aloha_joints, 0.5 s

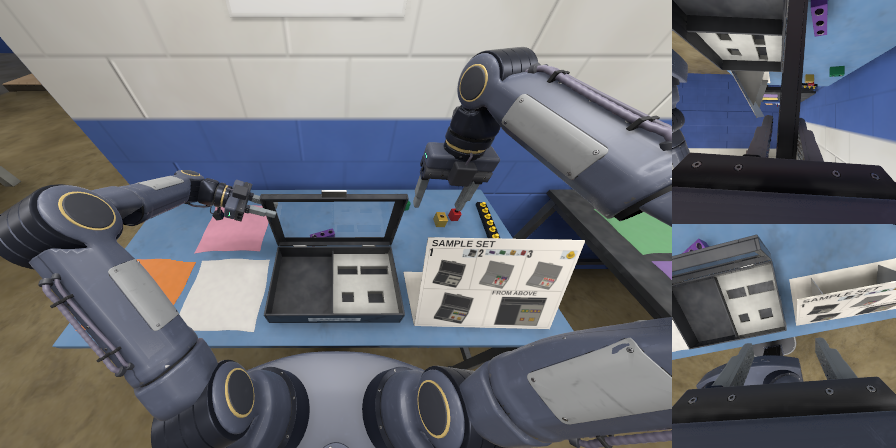R joints 3 7 24 82 -22 99 26, 394 -215 425, -1 0 -100, -11 -99 0, 76. L joints 23 36 7 79 40 81 58, 526 190 271, 3 -91 -42, 100 1 6, 27. Torso joints 587. Base. Head 0 49. Camera 51 0 748, 66 0 -75, 0 -100 0
[0.400, 0.635, 0.122, 1.384, 0.698, 1.405, 1.015, 0.24, 0.048, 0.124, 0.424, 1.432, -0.380, 1.725, 0.457, 0.69, 0.587, 0.000, 0.000, 0.000, -0.001, 0.852]

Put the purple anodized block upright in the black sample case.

[0.456, 0.539, 0.145, 1.560, 0.729, 1.317, 0.810, 0.24, -0.077, 0.281, 0.436, 1.332, -0.423, 1.716, 0.818, 0.54, 0.587, 0.000, 0.000, 0.000, -0.002, 0.851]
